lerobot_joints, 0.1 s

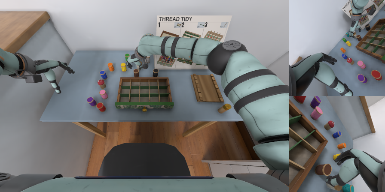R joints 93 23 -88 61 105 -47 -9, 606 54 79, 21 -15 -97, 28 96 -8, 46, tips 13 10 104, 18 69 105, 3 69 105. L joints 15 90 8 138 102 -89 76, 388 304 220, -2 -3 -100, -100 9 2, 81, tips 13 10 103, 18 -89 104, 3 -89 105. Torso joints 242. Base. Head 0 52. Camera 132 2 532, 51 0 -86, 0 -100 0
{"right_j1.pos": 93.2, "right_j2.pos": 23.1, "right_j3.pos": -88.2, "right_j4.pos": 61.3, "right_j5.pos": 105.3, "right_j6.pos": -46.8, "right_j7.pos": -9.2, "right_grip.pos": 58, "right_thumb_x.pos": 12.8, "right_thumb_y.pos": 9.8, "right_thumb_z.pos": 104.2, "right_index_x.pos": 17.6, "right_index_y.pos": 68.9, "right_index_z.pos": 105.4, "right_middle_x.pos": 3.1, "right_middle_y.pos": 68.7, "right_middle_z.pos": 105.3, "left_j1.pos": 15.3, "left_j2.pos": 89.5, "left_j3.pos": 7.9, "left_j4.pos": 138.1, "left_j5.pos": 101.5, "left_j6.pos": -89.5, "left_j7.pos": 76.3, "left_grip.pos": 100, "left_thumb_x.pos": 12.7, "left_thumb_y.pos": 10.3, "left_thumb_z.pos": 103.3, "left_index_x.pos": 17.8, "left_index_y.pos": -89.0, "left_index_z.pos": 104.3, "left_middle_x.pos": 3.4, "left_middle_y.pos": -89.5, "left_middle_z.pos": 105.3, "t1.pos": 242.0, "forward.pos": 0.0, "left.pos": 0.0, "turn_left.pos": 0.0, "pan.pos": -0.1, "tilt.pos": 51.6}

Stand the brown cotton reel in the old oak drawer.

{"right_j1.pos": 93.1, "right_j2.pos": 23.1, "right_j3.pos": -88.2, "right_j4.pos": 61.2, "right_j5.pos": 105.3, "right_j6.pos": -46.7, "right_j7.pos": -9.4, "right_grip.pos": 58, "right_thumb_x.pos": 12.8, "right_thumb_y.pos": 9.7, "right_thumb_z.pos": 104.2, "right_index_x.pos": 17.6, "right_index_y.pos": 69.1, "right_index_z.pos": 105.4, "right_middle_x.pos": 3.1, "right_middle_y.pos": 68.8, "right_middle_z.pos": 105.3, "left_j1.pos": 30.6, "left_j2.pos": 86.8, "left_j3.pos": -9.6, "left_j4.pos": 136.6, "left_j5.pos": 98.0, "left_j6.pos": -90.0, "left_j7.pos": 74.9, "left_grip.pos": 100, "left_thumb_x.pos": 12.7, "left_thumb_y.pos": 10.3, "left_thumb_z.pos": 103.3, "left_index_x.pos": 17.8, "left_index_y.pos": -89.0, "left_index_z.pos": 104.3, "left_middle_x.pos": 3.4, "left_middle_y.pos": -89.5, "left_middle_z.pos": 105.3, "t1.pos": 242.9, "forward.pos": 0.0, "left.pos": 0.0, "turn_left.pos": 0.0, "pan.pos": -0.1, "tilt.pos": 51.6}
